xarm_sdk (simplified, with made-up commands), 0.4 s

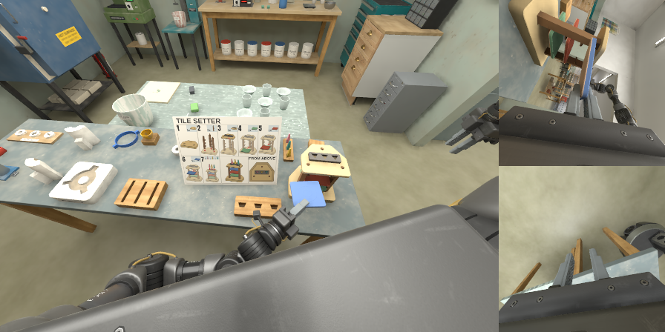R 323 -820 234, 1 1 -100, -85 53 0, 30. L 280 -243 165, 41 -91 0, 13 7 99, 9. Base. Camera 121 -19 672, 56 -15 -81, -25 -97 0
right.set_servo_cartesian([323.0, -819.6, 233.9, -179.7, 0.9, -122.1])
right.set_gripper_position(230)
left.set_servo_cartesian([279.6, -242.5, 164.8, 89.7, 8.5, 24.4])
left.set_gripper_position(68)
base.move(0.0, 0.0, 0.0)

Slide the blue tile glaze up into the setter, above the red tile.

right.set_servo_cartesian([323.0, -819.5, 233.7, -179.8, 0.9, -122.1])
left.set_servo_cartesian([277.6, -307.7, 153.6, 90.1, 0.0, 18.3])
left.set_gripper_position(45)
base.move(0.1, 0.0, 0.0)
